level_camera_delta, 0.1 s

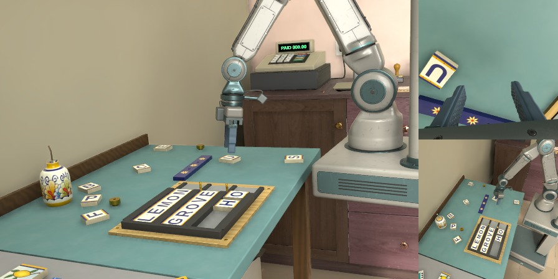R 33 328 1321, -13 99 -2, 11 0 -99, 60. Base. Camera 398, -2 22 97, 100 8 0

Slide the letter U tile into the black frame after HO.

R500503544499548492500
